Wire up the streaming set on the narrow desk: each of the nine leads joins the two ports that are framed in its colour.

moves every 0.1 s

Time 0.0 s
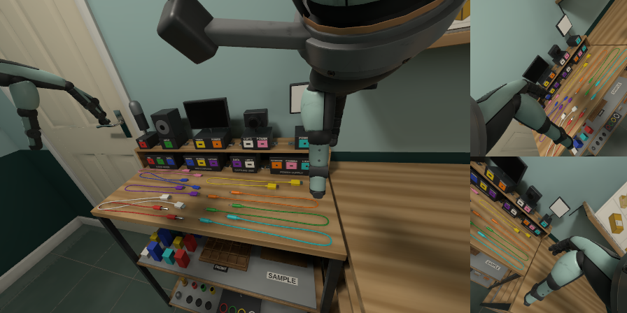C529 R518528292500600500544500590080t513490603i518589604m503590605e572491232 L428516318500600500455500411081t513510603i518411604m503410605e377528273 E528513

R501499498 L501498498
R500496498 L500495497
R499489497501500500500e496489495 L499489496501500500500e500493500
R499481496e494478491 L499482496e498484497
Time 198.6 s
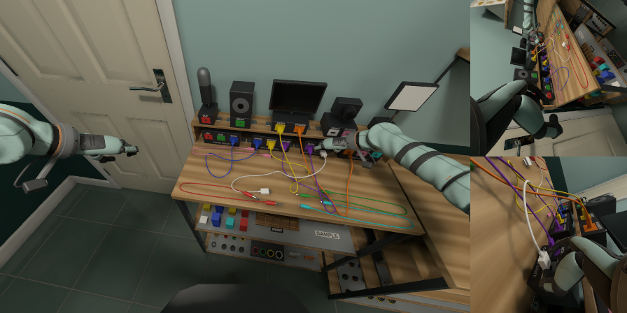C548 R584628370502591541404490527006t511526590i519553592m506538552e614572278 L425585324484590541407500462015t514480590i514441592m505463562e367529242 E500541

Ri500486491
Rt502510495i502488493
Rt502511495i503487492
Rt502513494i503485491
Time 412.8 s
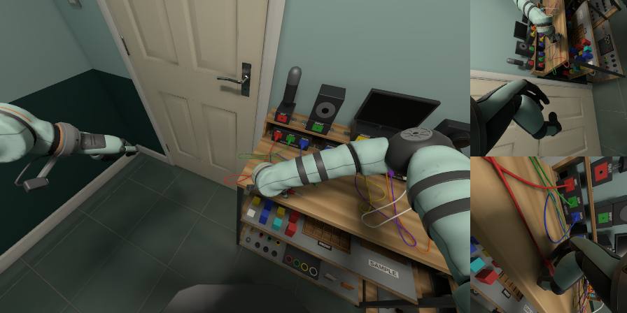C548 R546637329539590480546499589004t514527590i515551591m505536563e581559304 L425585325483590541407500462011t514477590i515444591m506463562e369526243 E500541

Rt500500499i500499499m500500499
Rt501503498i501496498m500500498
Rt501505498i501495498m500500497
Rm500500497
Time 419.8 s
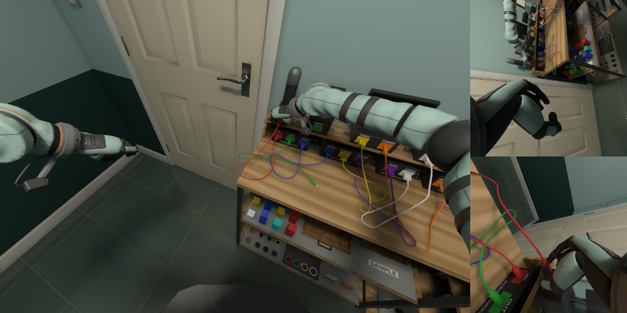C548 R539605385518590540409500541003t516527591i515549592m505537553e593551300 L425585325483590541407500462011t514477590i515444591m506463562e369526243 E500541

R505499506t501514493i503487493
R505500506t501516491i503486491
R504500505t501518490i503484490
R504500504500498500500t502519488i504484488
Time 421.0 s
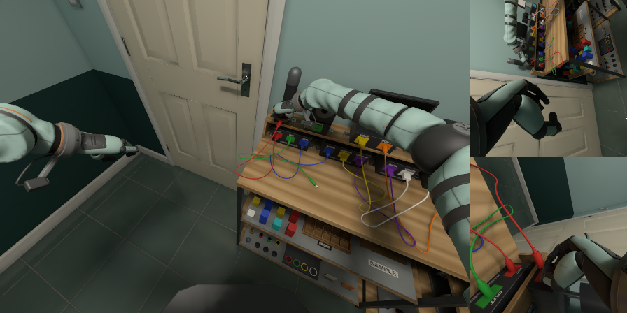C548 R541604391515590541407500536000t515534589i517543590m505536562e589554302 L425585325483590541407500462011t514477590i515444591m506463562e369526244 E500541

R504505502t500503502
Rt500503501
Rt501505497i500495497m500500499
Rt502513491i502488493m500500497
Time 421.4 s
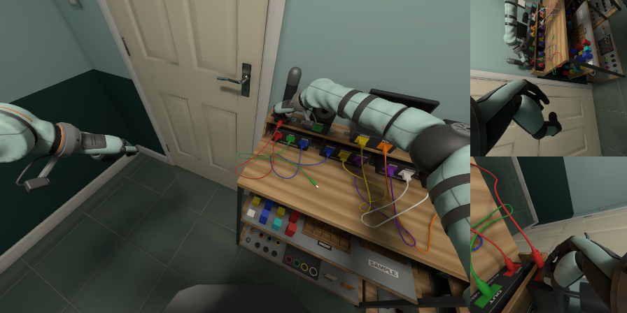C548 R542604391515590541407499536000t514534590i516543590m505537562e589555302 L425585325483590541407500462011t514477590i515444591m506463562e369526244 E500541

Rt504518486i504483488
Rm500500497
Rt504517489m500500497
hold
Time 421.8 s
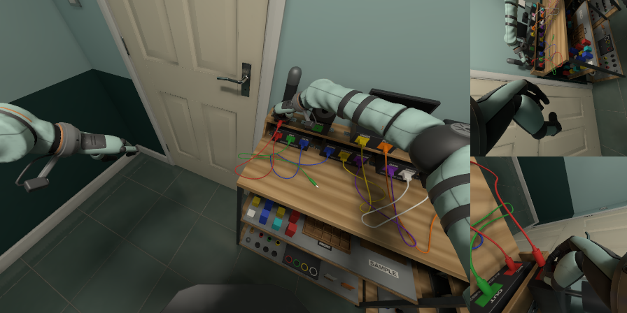C548 R542605391516590541407500536000t514535589i516543590m505537559e589555302 L425585325483590541407500462011t514477590i515444591m506463562e369526243 E500541

R501498499m500500497
Rt504518488
Rm500500497
R501500498t504518487i504483487
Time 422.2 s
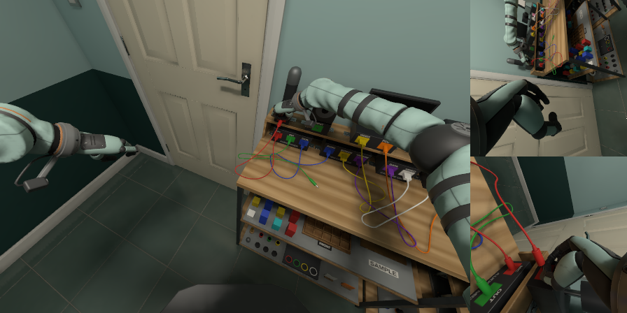C548 R542604391516590541407500536000t514535590i516542591m505537555e589554301 L425585324483590541407500462011t514477590i515444591m506463562e369526242 E500541

R501498498m500500498
Rm500501498
Rt504519486
Rt503518486i504484486
hold
Rt503514489i504488489m500500501
R500499499t501502495i501499496m500498503
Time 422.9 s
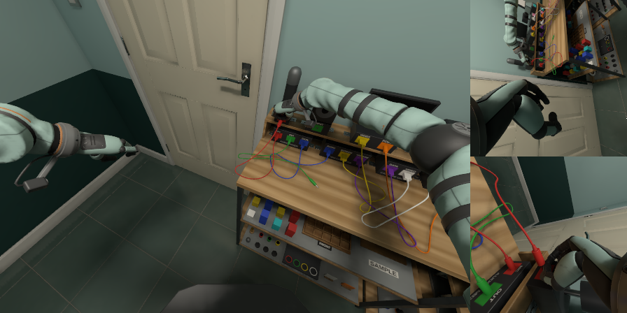C548 R542604391516590541407500536000t514535590i516542591m505538553e589554301 L425585324483590541407500462011t514477590i515444591m506463562e369526242 E500541

Rt500490500i499512500m500499508
Rt500485502i499516502m500499505
Rm500500505
Rt500493501i499507501m500500504
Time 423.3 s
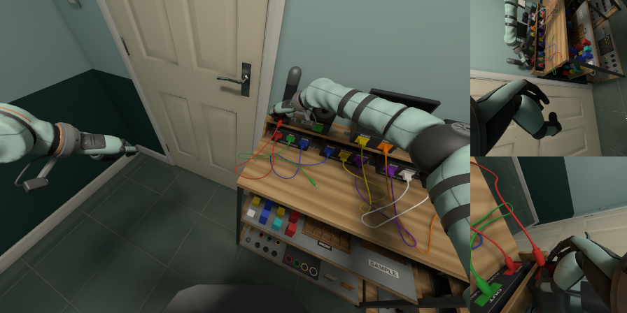C548 R542604391516590541407500536012t514522591i515557592m506536560e589554301 L425585324483590541407500462011t514477590i515444591m506463562e369526242 E500541

hold
Ri500499500
Rt500501500i500499500
hold
hold
Rt500501500i500499500
hold
Rt500501500
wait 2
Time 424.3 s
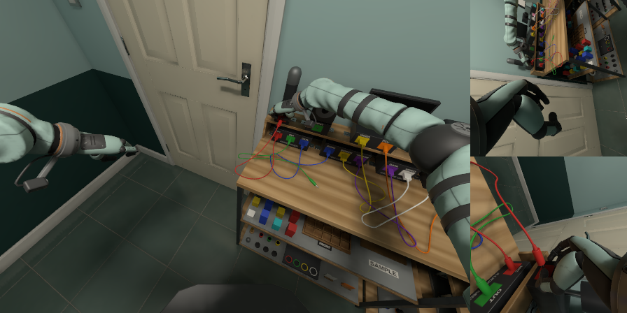C548 R542604391516590541407500536010t515523591i515556592m506536563e589554301 L425585324483590541407500462011t514477590i515444591m506463562e369526242 E500541

R499502492500501500500
R496506485500503500500
R494505482500504500500
R493503481500503500500t500502500i500497500
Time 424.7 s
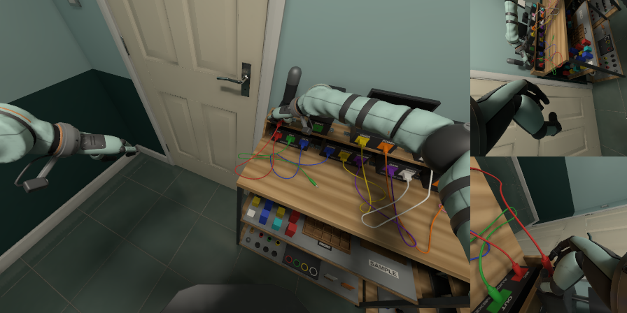C548 R540607385518590540408500540010t515523591i515556592m506536563e592553300 L425585324483590541407500462011t514477590i515444591m506463562e369526242 E500541

R494502483500503500500t500504500i500495500
R496501487500503500500i500495500
R498500493t500503500i500495500
R500499498t500502500i500495500
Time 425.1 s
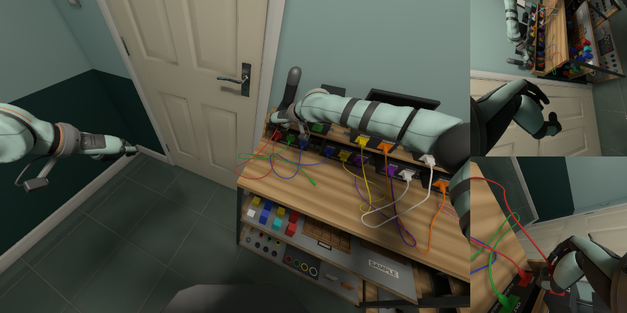C548 R538608381519590540410500543004t515527591i515550592m506536563e595551299 L425585324483590541407500462011t514477590i515444591m506463562e369526242 E500541

R501499501t500502500i501495500
R502498502t500502500i501495500
R503498502t500503500i501495500
R502498502t500504500i500496500
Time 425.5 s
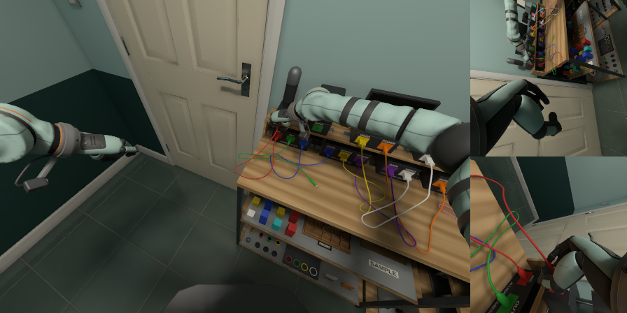C548 R539608383519590540410500543000t515529591i516545592m506536563e594551299 L425585324483590541407500462011t514477590i515444591m506463562e369526242 E500541

R503498502t500501499i500498499
R504499503t500505496i501495496m500500498
R504499504t501509494i502492494m500500497
R504499505t501510494i502492494
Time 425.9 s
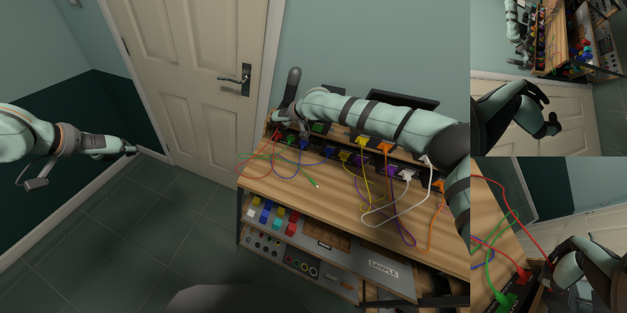C548 R539608384519590540410500543000t516532589i517541589m506536561e594552300 L425585325483590541407500462011t514477590i515444591m506463562e369526243 E500541

R505498505t500509496i501492496m500500497
R504498504m500500497
R504498504t500508497
R504498505t500509496i501493496m500500497
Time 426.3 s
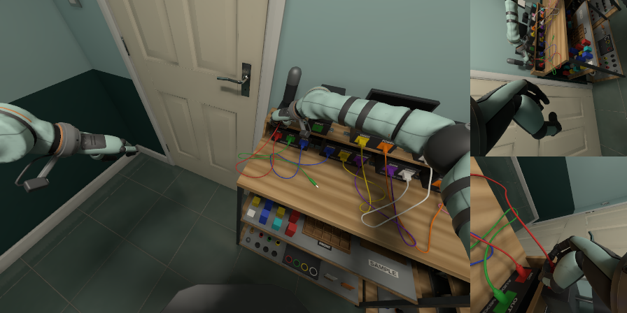C548 R540608385519590540410500543000t516533589i517541589m506536557e593553300 L425585325483590541407500462011t514477590i515444591m506463562e369526243 E500541

R504497506t500509496i501492496
R505497507m500500497
R507497508
R508497509t500511495m500500498
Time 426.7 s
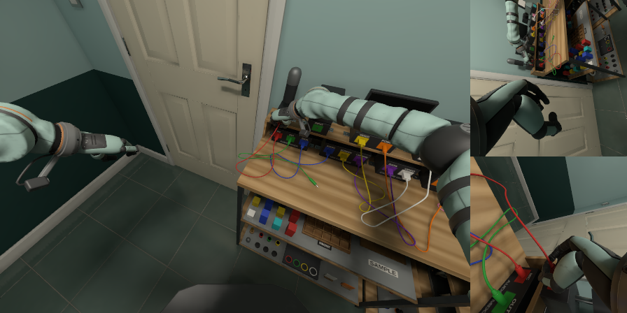C548 R540608387519590540409500542000t516532589i517540590m506536554e592554302 L425585325483590541407500462011t514477590i515444591m506463562e370526244 E500541

R508497510m500501498
R509497511
Ri502492495
hold
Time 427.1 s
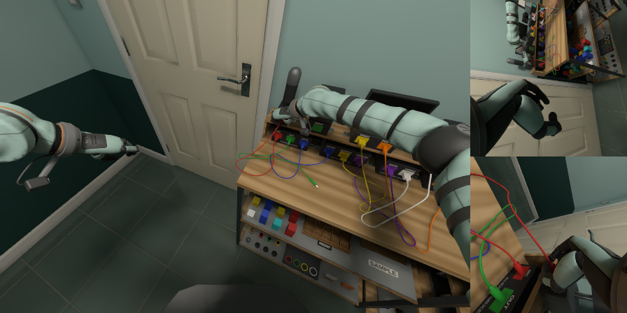C548 R541608388519590540409500542000t516532590i517540590m506537553e591554301 L425585325483590541407500462011t514477590i515444591m506463562e369526244 E500541

hold
hold
R503497501
R502497499
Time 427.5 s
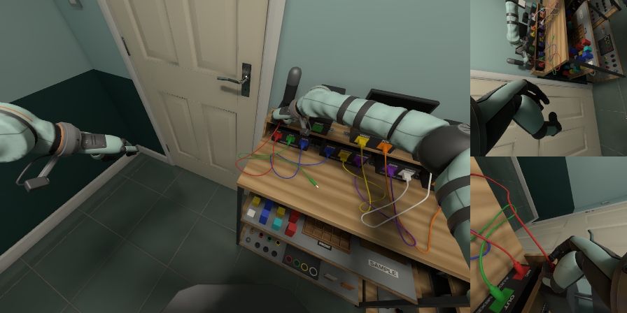C548 R541608388519590540410500543000t516532590i516540590m506537553e592554301 L425585325483590541407500462011t514477590i515444591m506463562e369526244 E500541

R501497498i502491494
R501497497
Rt500507496i501496496m500500502
Rt500500499i500505500m500499506
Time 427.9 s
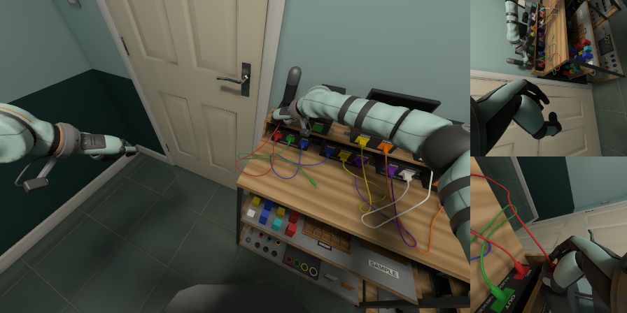C548 R541608387519590540410500543000t515533590i517541591m506537554e592553300 L425585324483590540407500462011t514477590i515444591m506463562e369526242 E500541

Rt499495500i498511501
Rt499494501i498510501m500499507
R500497498i498508501m499500505
hold
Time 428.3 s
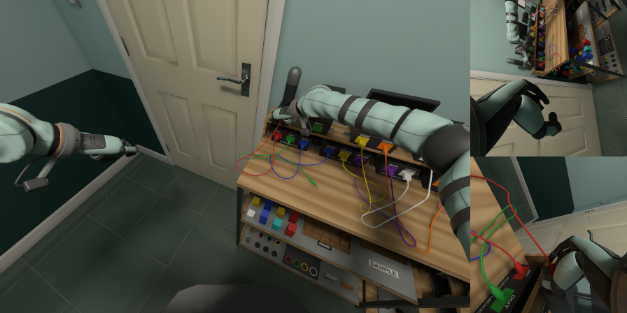C548 R541608387519590540410500543003t514528590i515552592m505536561e592553300 L425585324483590541407500462011t514477590i515444591m506463562e369526242 E500541

Ri500501500
R500498498
R496493491
R492486482e507485497
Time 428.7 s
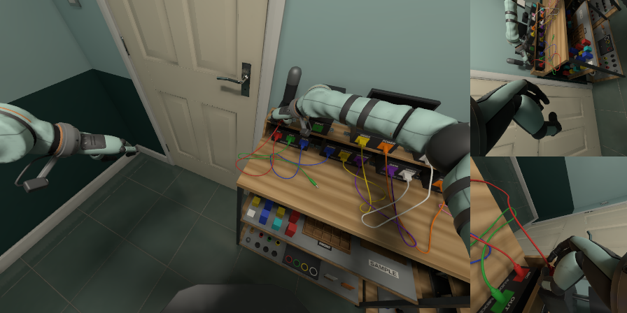C548 R539606384519590540410500543005t514527591i515553592m505536562e593552299 L425585324483590540407500462011t514477590i515444591m506463562e369526242 E500541

R489477474
R487471470500501500500t500497500i499502500
R487474472499506500500t500496500i499503500
R488481477499513500500
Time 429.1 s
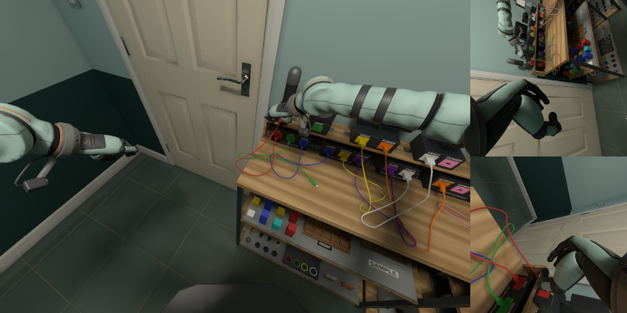C548 R534596373522590538413500549008t514524591i514555592m505536562e598542297 L425585324483590541407500462011t514477590i515444591m506463562e369526243 E500541

R490489483499519500500i500502500
R492494488499523500500
R493495490500525500500
R493496490501526500500
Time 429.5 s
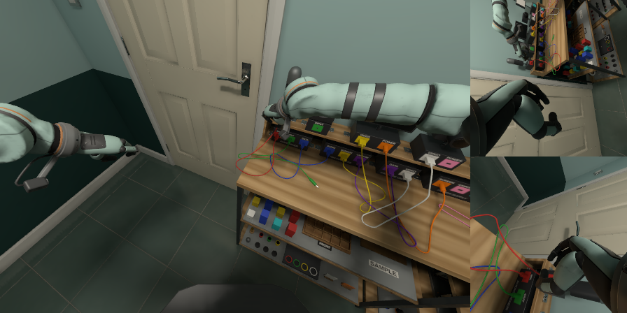C548 R531593367534590529435501576010t514523591i515556592m505536562e594537298 L425585324483590540407500462011t514477590i515444591m506463562e369526242 E500541

R493497490501526501500
R494496490500525501500
R494497490500525500500
R494497490500525500500
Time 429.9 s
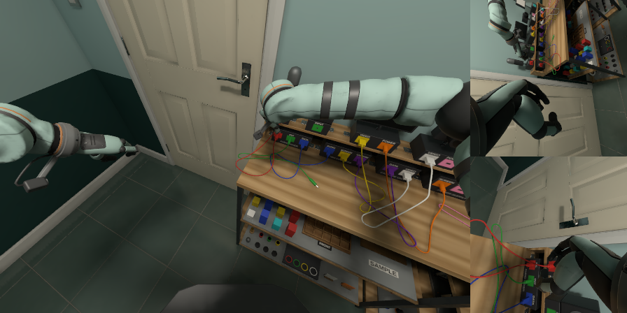C548 R528593363542590515467500595010t514523591i515556592m505536562e585535302 L425585324483590541407500462011t514477590i515444591m506463562e369526242 E500541

R494497490500525500500
R494497490500525500500
R495497490500525500500e467488506
R495496491500525500500e466489505
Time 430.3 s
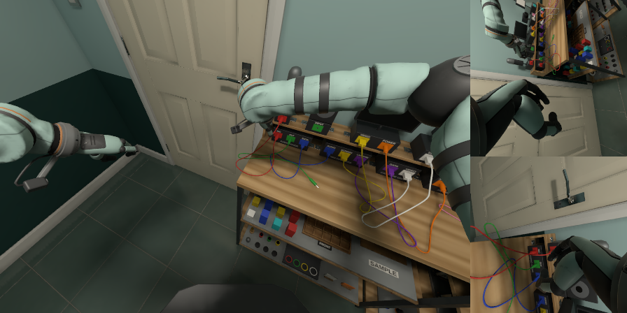C548 R526592359544590498505500600010t514523591i515556592m505536562e572530305 L425585324483590540407500462011t514477590i515444591m506463562e369526242 E500541

R495496491500525500500
R495497490500525500500
R495497490500525500500
R496497491500524500500
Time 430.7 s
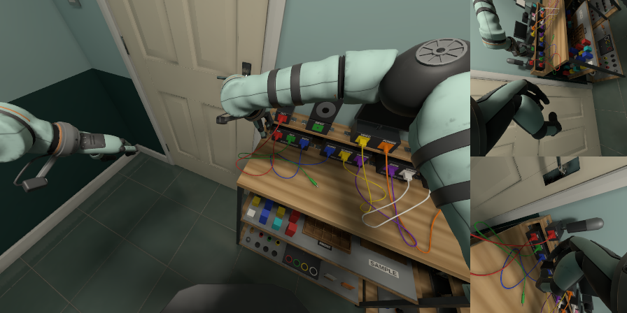C548 R523591354540590482542500591010t514523591i515556592m505536562e559526305 L425585324483590541407500462011t514477590i515444591m506463562e369526242 E500541

R496497492500521500500
R497497492500518500500
R498497493500515500500
R499498494500513500500
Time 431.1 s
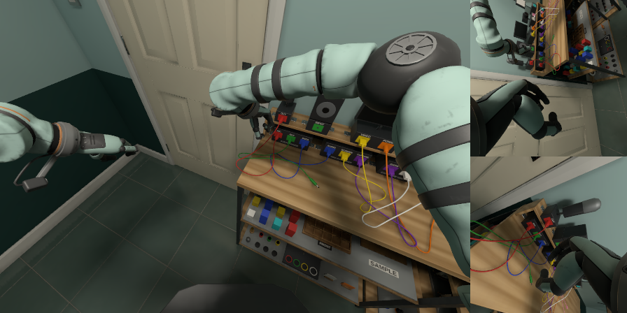C548 R521591351534590472564500577010t514523591i515556592m505536562e550524304 L425585324483590541407500462011t514477590i515444591m506463562e369526242 E500541

R499498495500510500500
R500498496500507500500
hold
R501499499500501501500
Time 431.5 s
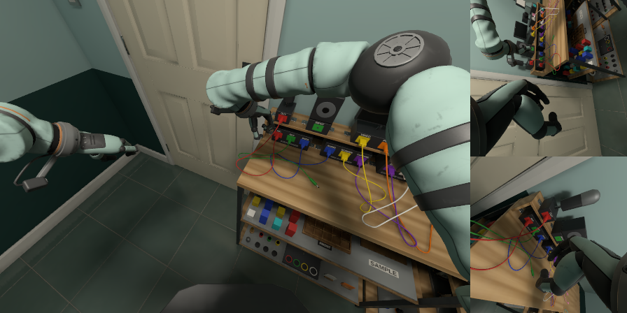C548 R521590350531590469570500571010t514523591i515556592m505536562e547524304 L425585324483590541407500462011t514477590i515444591m506463562e369526242 E500541

R501499499
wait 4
R502499499
hold
hold
hold
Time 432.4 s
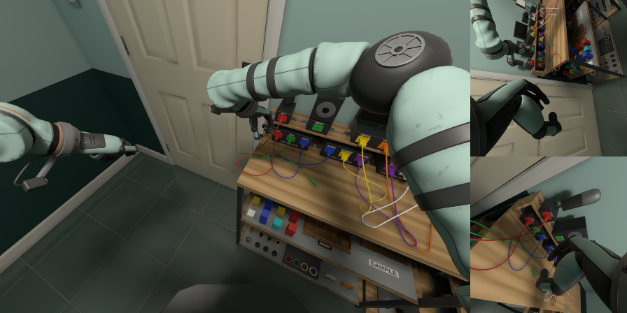C548 R521591350531590469571501571010t514523591i515556592m505536562e547524304 L425585324483590541407500462011t514477590i515444591m506463562e369526242 E500541

B500499495
B501496483
B501493465
B502490450
